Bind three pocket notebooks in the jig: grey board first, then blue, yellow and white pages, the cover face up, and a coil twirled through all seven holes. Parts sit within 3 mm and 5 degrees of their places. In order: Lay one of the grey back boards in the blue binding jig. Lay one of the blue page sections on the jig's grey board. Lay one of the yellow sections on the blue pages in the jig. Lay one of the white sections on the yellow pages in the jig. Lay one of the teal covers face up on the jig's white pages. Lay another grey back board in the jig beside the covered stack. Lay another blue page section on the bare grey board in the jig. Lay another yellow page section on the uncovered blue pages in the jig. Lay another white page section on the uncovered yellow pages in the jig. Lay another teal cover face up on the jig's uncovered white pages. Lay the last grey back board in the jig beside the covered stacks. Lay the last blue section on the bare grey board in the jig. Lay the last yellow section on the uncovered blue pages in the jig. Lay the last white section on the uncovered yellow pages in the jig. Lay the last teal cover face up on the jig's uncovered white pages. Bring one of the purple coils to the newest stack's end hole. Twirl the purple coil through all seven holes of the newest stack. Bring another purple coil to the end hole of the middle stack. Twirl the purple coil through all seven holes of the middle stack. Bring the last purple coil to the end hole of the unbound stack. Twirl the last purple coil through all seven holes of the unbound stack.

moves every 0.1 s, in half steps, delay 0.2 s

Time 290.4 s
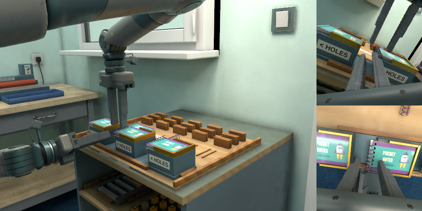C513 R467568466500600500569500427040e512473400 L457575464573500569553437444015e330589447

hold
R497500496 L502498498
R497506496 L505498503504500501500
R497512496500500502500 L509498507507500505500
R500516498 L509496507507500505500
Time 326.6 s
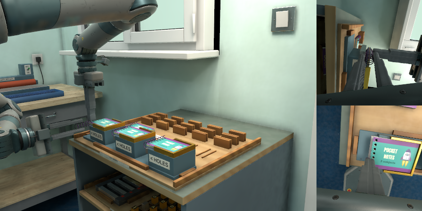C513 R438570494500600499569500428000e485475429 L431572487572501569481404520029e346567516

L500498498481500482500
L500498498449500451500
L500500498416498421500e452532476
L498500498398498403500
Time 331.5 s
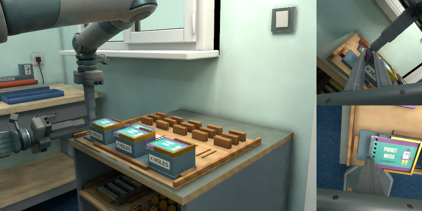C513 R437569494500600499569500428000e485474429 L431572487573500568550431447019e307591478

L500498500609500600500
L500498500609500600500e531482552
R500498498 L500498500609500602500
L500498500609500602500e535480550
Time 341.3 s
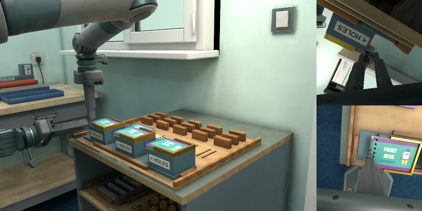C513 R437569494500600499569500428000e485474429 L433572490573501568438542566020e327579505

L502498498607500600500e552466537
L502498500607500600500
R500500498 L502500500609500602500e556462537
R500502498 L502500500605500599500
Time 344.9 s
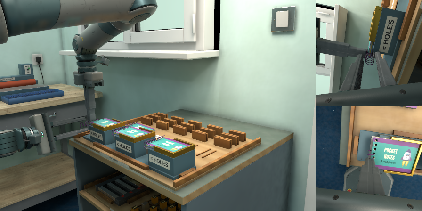C513 R437570494500600500569500428000e485475429 L433572489572501569536585461029e315588488

L497500496386500391500e471516454
L497500496386500391500
L497498496386500393500e477514451
L497498496386500393500
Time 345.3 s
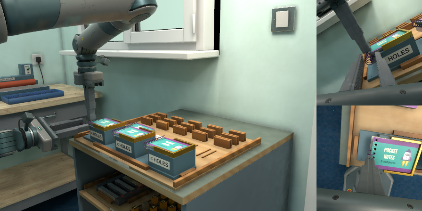C513 R437570494500600500569500428000e485475429 L433572489572501569568514428029e310591479

L497496496386500393500e478512446
L497498496386500393500
L498498498386500393500e480510444
L498498498386500393500e482508442
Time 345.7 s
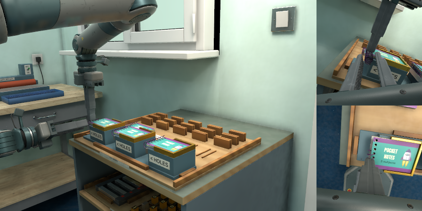C513 R437570494500600500569500428000e485475429 L432572489572500569552434446029e306593470

L498498498405500410500
L498500498437500442500
hold
hold
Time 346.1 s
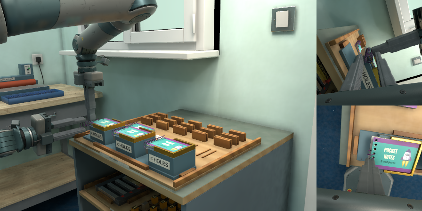C513 R437570494500600500569500428000e485475429 L432572489573500569503400497029e303594462

hold
hold
L500498498500500500489
hold
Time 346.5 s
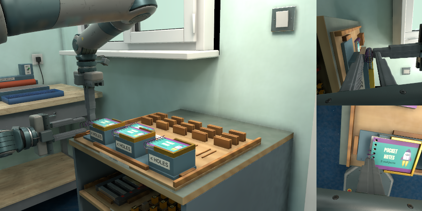C513 R437570494500600500569500428000e485475429 L432572489573500569495400505029e303594461

hold
hold
L500498498504500501500
R499496496 L500498498518500516500
R499492496 L500498498537500533500e510498525
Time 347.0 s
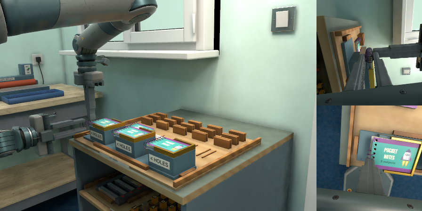C513 R438570494500600499569500428000e485475429 L432572489573500569496400505019e303594461

R500490498 L500498498565498558500
L500498500585498577500e519494552
L502498500599498591500
L502498500606500596500e523488561
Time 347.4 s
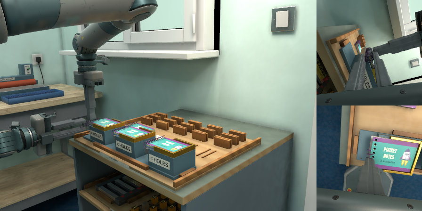C513 R438569494500600499569500428000e485474429 L432572489572500569521405477019e305594465

L502498500607500600500
L500498500609500600500e521486562
L500498500609500600500
L500500500609500600500e522484559
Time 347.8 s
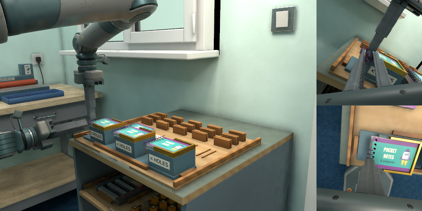C513 R438569494500600499569500428000e485474429 L432572489572499569561456435019e308592474

L502498500609500600500
L502498500609500602500e528480557
L502498500609500602500
L502498500609500602500e530480554
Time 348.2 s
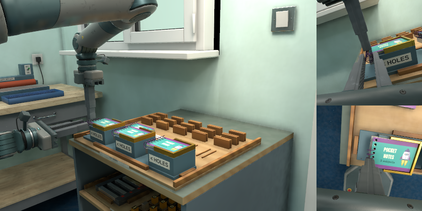C513 R438569494500600499569500428000e485474429 L433572489573499568564535432019e311589483

L500500500609500600500
L500500500607500600500e533480552
L500500500607500600500
L502498500609500600500e539476549
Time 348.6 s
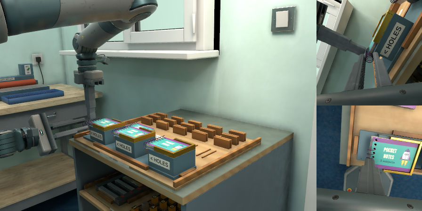C513 R438569494500600499569500428000e485474429 L433572489574500568526592472019e315586491

L502498500609500602500
L502498500609500602500e541474547
L500498500609500602500
L500498500609500600500e543472545
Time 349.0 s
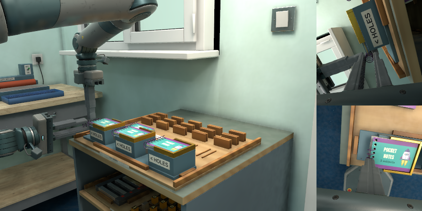C513 R438569494500600499569500428000e485474429 L433572490573501568471591530019e321583498

L500498500609500600500
L502498500609500600500e546472542
L502498500607500602500
L502498498607500602500e550468540
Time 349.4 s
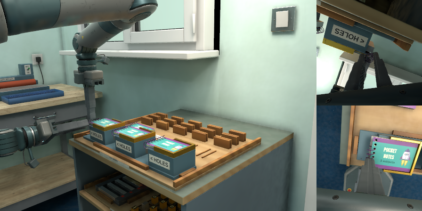C513 R438569494500600499569500428000e485474429 L433572490572501569435532568019e327579505

L502498498607500602500
L500498500609502600500e552462539
L500500500609500602500
L500498500605500599500e553462535
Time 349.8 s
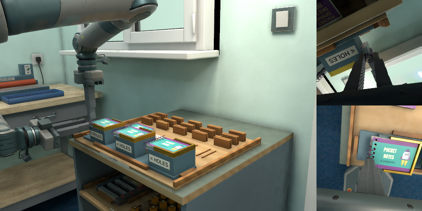C513 R438569494500600499569500428000e485474429 L434572490572501570439453564019e335574511

L502498500586500581500
L502498498563500560500
L500498498537500535500
hold
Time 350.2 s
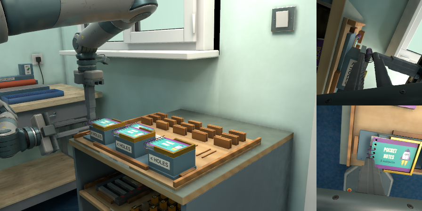C513 R438569494500600499569500428000e485474429 L434572490572500570474407527019e342569515

hold
hold
hold
hold
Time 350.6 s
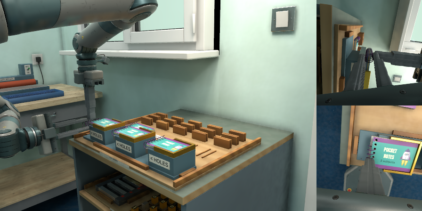C513 R438569494500600499569500428000e485474429 L434572490572500570481404520019e343568516

R500498498500500500540 L500498498500500500516
hold
hold
hold
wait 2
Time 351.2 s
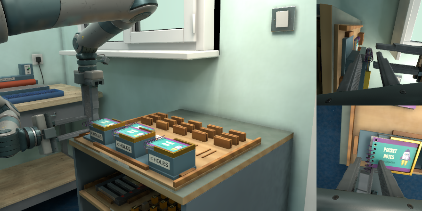C513 R438569494500600499569500428040e485474429 L434572490572500570481404520035e343568516

R500498498 L497498496481500482500
R504496501502500500500 L497498492449502453500e474516489
R507494505 L495498491419502422500e459528479
R509492507 L492496489402502405500e450534473
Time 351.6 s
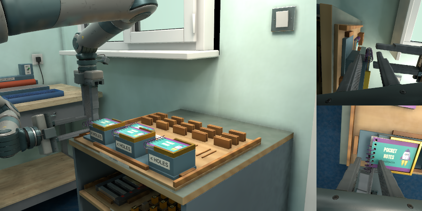C513 R438569494500600499569500428040e485474429 L434572490572500570477406524035e342569515

R507492507 L490496489395500399500e447538465
L490496489393500398500e448536463
L491496493391500398500e450534462
L493496495391500398500e453530464
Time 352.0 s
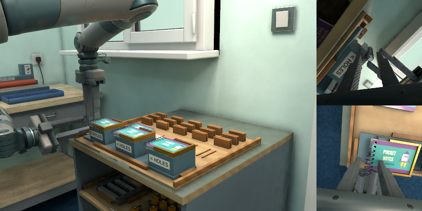C513 R439568495500600500569500428040e486474429 L433572489572500569440452564035e334575510

L496496499391500398500
L496496499391498398500e459524465
L496496501391498398500
L496496501391498398500e461522465
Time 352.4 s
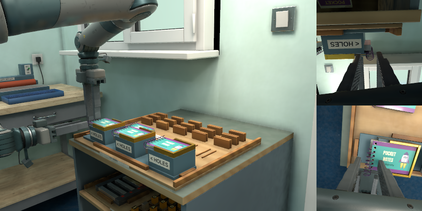C513 R439568495500600500569500428040e485474429 L432571488573501569435532569035e326580504

L496498503391500398500
L496500503391500396500e461520465
L494502503391498396500
L496502501391498398500e466518462
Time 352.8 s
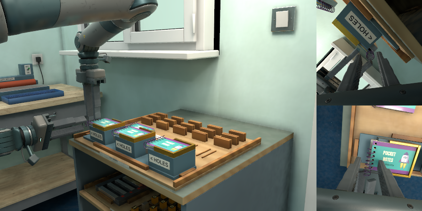C513 R439568495500600500569500428040e485474429 L431571489573501569472591529035e319583498

L496504501391500398500
L498504500391500398500e468516462
L498508498391500398500
L499506496391500398500e474518455
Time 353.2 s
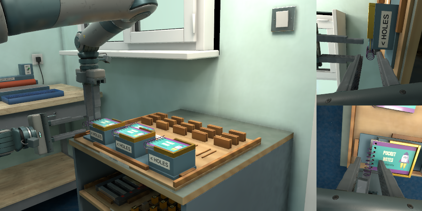C513 R439568495500600500569500428040e485474429 L431572489573500569527592471035e313586491

L501506496391500398500e477516453
L503506494391500398500e481516452
L503506494391498398500
L503504492391500398500e484516446
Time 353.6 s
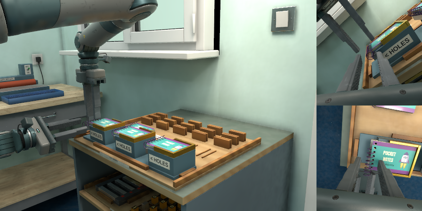C513 R439568495500600500569500428040e485474429 L431573489573500569565533431035e309589483

L503502492407500414500e488512457
L501500494440500444500
hold
R500500498
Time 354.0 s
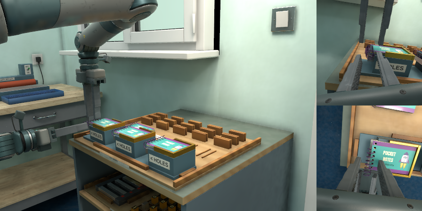C513 R439568495500600500569500428040e485474429 L432574488573500569562458434035e307591475

hold
hold
L500498498500500500477
hold
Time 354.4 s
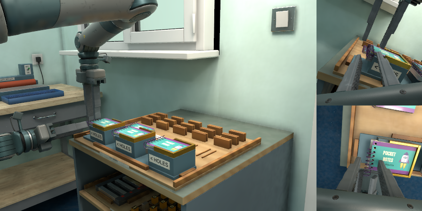C513 R439568495500600500569500428040e485474429 L432574488573500569559448438035e307592475

hold
hold
L500498498505500503500
L498498500521500519500
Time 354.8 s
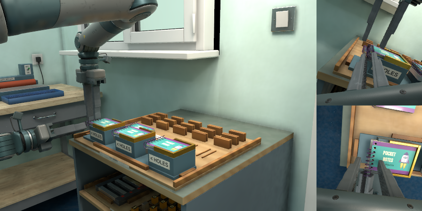C513 R439568495500600500569500428040e485474429 L432574488573500569559448438012e307592475

L498498502544500540500
L497498505572500565500e512488541
L495496505592500584500
L495494507604500597500e520480560
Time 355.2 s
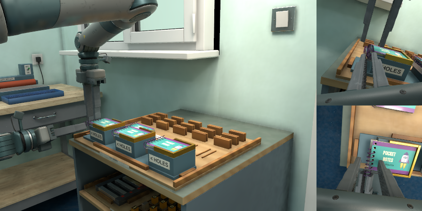C513 R439568495500600500569500428040e485474429 L432574489573500569566472430012e307591477

L495492507609500604500
L497490505612500606500e529478561
L498490502614500605500e530478558
L500488502614500605500e534478556
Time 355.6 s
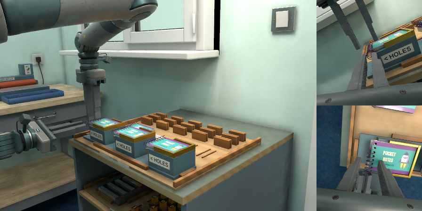C513 R439568495500600500569500428040e486474429 L431573490573500569560549437012e310588486

L502488500614500605500e537480551
L502486498614500605500e539480549
L503488495614500605500e543478547
L505488495614500605500e546478544
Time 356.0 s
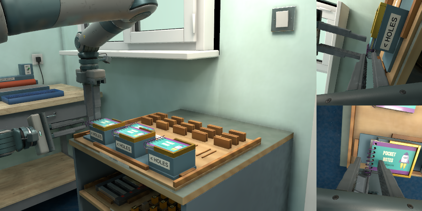C513 R439568495500600500569500428040e485474429 L431572490573500569514598485012e316585495

L507492493614500607500e548476542
L509492493614500607500e550476540
L509494491614500605500e552476537
L509498491614500605500e554474537
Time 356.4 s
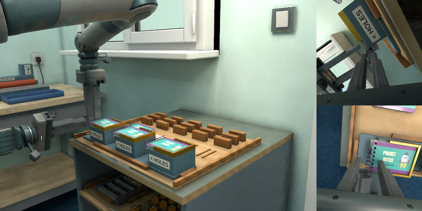C513 R439568495500600500569500428040e485474429 L432570490572500569458579544012e323581501

L509500491614500605500e554472537
L509502493614500605500e556470537
L507504493614500605500e555468535
L507506495614500605500e555466535
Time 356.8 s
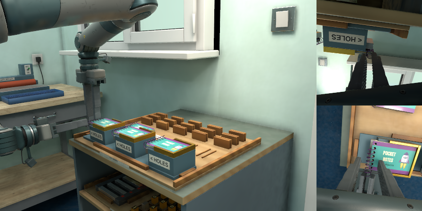C513 R439568495500600500569500428040e485474429 L433570489572500569431506572012e331577507

L505508495614500607500e555464535
L504508497612500608500e555462535
L502508498607500602500e553462531
L500504500579500574500e538472523
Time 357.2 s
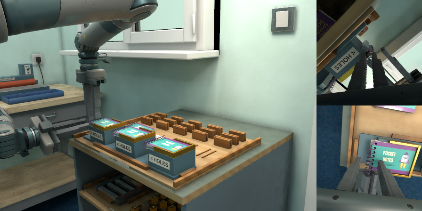C513 R439568495500600500569500428040e485474429 L435572488572500569452428550012e340572512

hold
L500500498
hold
hold
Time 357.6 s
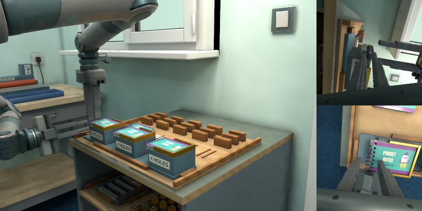C513 R439568495500600500569500428040e485474429 L435573488572500569479405521012e345568515

hold
L500498498500500500523
hold
hold
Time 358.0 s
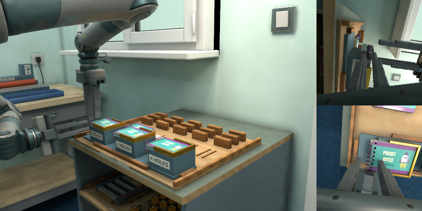C513 R439568495500600500569500428040e486474429 L435573488572500569480404521023e345568515

hold
hold
L500496498475500477500
L500492498440500446500e470518488
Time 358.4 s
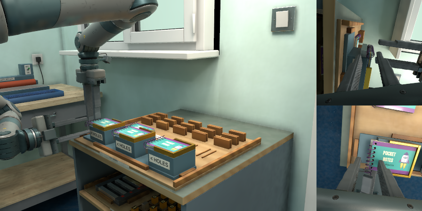C513 R439568495500600500569500428040e486474429 L435573488572500569480404521035e345568515

R500496498502502498500 L498490498410500416500e455528480
L496488501393500402500e448532475
L494488501388500394500e444534471
R500498498500500500500 L494490503388500394500e443532470
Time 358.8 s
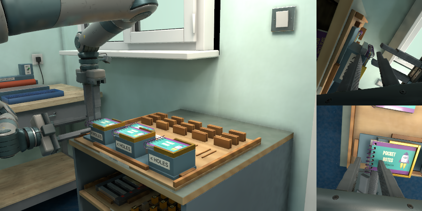C513 R439568495500600501568500427040e485474429 L435571488572501569449433554035e339572512

L493490505388500392500e445530469
L493492505386500393500e447528467
L491496505386500393500e447526467
L491498505386500393500e449526465
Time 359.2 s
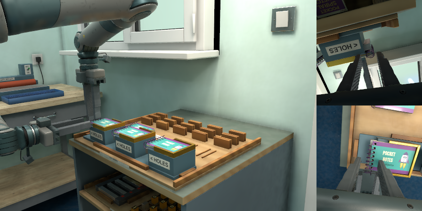C513 R439568495500600500568500427040e485474429 L434570489573500569432513572035e330577507

L491500505386498393500e450524462
L493502505386498393500e452524462
L493504505386500393500e456522460
L494508503386500393500e456522460
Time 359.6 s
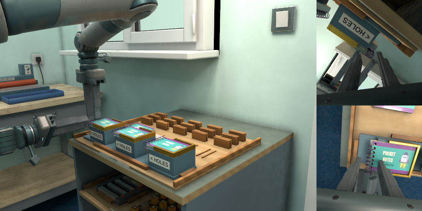C513 R439568495500600500568500427040e485474429 L433570490572500569462584540035e322581501

L496508503386500393500e460522457
L498508500386500395500e463522453
L500510498386500395500e467522450
L499510496386500395500e471522450
